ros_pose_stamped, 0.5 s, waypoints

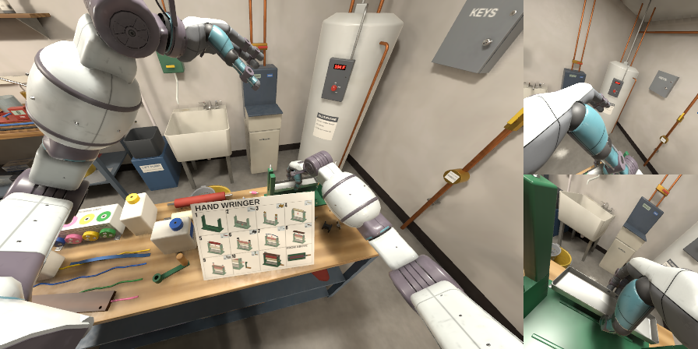R 788 -49 73, 1 3 -100, 93 37 2, 51, tips 22 22 153, 34 93 154, 9 93 154. L 616 108 621, 19 -78 -59, -98 -13 -14, 119, tips 21 14 152, 30 -130 154, 6 -130 154. Base. Camera 142 14 728, 71 12 -69, 16 -99 0
right_pose: {position: {x: 0.7884, y: -0.0489, z: 0.0732}, orientation: {x: -0.559, y: -0.829, z: -0.015, w: 0.006}}
right_gripper: {position: 0.0511}
right_thumb: {thumb_x: 0.0217, thumb_y: 0.0219, thumb_z: 0.1531}
right_index: {index_x: 0.0335, index_y: 0.0934, index_z: 0.1543}
right_middle: {middle_x: 0.0090, middle_y: 0.0934, middle_z: 0.1541}
left_pose: {position: {x: 0.6161, y: 0.1081, z: 0.6206}, orientation: {x: 0.649, y: -0.611, z: 0.380, w: 0.246}}
left_gripper: {position: 0.1190}
left_thumb: {thumb_x: 0.0214, thumb_y: 0.0135, thumb_z: 0.1519}
left_index: {index_x: 0.0299, index_y: -0.1296, index_z: 0.1536}
left_middle: {middle_x: 0.0058, middle_y: -0.1301, middle_z: 0.1545}
base: {forward: 0.0000, left: 0.0000, turn_left: 0.000}

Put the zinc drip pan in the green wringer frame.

right_pose: {position: {x: 0.7377, y: -0.0693, z: 0.0468}, orientation: {x: -0.559, y: -0.829, z: -0.018, w: 0.003}}
right_gripper: {position: 0.0366}
right_thumb: {thumb_x: 0.0228, thumb_y: 0.0361, thumb_z: 0.1513}
right_index: {index_x: 0.0328, index_y: 0.0858, index_z: 0.1532}
right_middle: {middle_x: 0.0088, middle_y: 0.0859, middle_z: 0.1521}
left_pose: {position: {x: 0.6150, y: 0.1077, z: 0.6216}, orientation: {x: 0.649, y: -0.611, z: 0.380, w: 0.246}}
base: {forward: -0.0003, left: 0.0001, turn_left: 0.000}
